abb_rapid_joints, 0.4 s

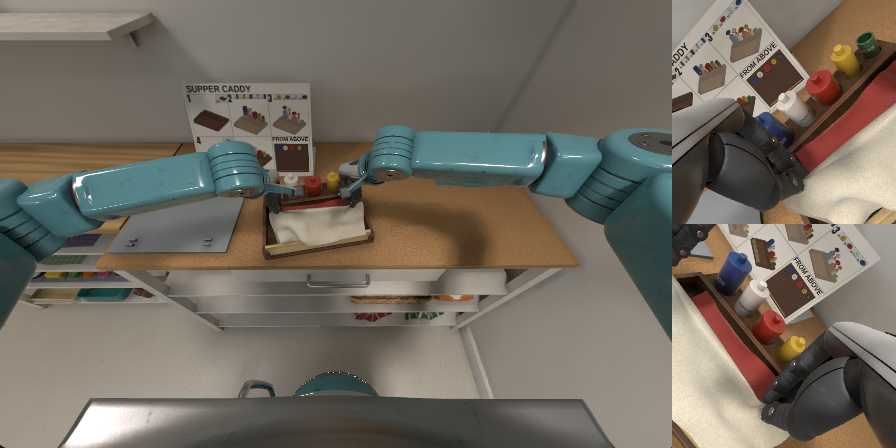R joints 93 26 -96 100 53 -61 61, 539 -34 951, 0 0 -100, 92 40 0, 0, tips 15 33 124, 21 45 124, 7 44 124. L joints 81 39 -83 115 40 -87 82, 515 147 951, 0 0 -100, -99 -13 0, 0, tips 15 -39 124, 22 -46 124, 3 -44 124. Torso joints 310. Base. Head 0 52. Camera 142 0 1359, 62 0 -79, 0 -100 0
T_ROB_R: MoveAbsJ [92.7,26.2,-96.3,99.6,52.7,-60.9,60.9], vmax, fine, tool0;
T_ROB_R: g_MoveTo 0.0;
T_ROB_R: Set_thumb [14.7,33.1,123.7];
T_ROB_R: Set_index [21.2,45.0,123.7];
T_ROB_R: Set_middle [6.7,43.6,123.7];
T_ROB_L: MoveAbsJ [81.1,39.2,-83.4,114.7,40.5,-86.7,82.3], vmax, fine, tool0;
T_ROB_L: g_MoveTo 0.0;
T_ROB_L: Set_thumb [14.7,-38.5,123.5];
T_ROB_L: Set_index [21.5,-46.3,124.3];
T_ROB_L: Set_middle [3.0,-44.4,124.4];
Set_torso [310.1];
Set_base [0.0,0.0,0.0];
Set_head [0.1,52.0];

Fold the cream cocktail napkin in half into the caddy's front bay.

T_ROB_R: MoveAbsJ [91.2,25.0,-96.6,96.4,51.8,-59.1,59.7], vmax, fine, tool0;
T_ROB_R: Set_thumb [17.1,54.5,115.9];
T_ROB_R: Set_index [18.8,32.0,116.8];
T_ROB_R: Set_middle [5.5,38.0,120.4];
T_ROB_L: MoveAbsJ [80.8,38.9,-84.3,112.1,39.6,-84.3,81.7], vmax, fine, tool0;
T_ROB_L: Set_thumb [18.1,-58.6,115.3];
T_ROB_L: Set_index [19.1,-32.6,117.4];
T_ROB_L: Set_middle [4.5,-38.8,121.1];
Set_head [0.0,52.0];
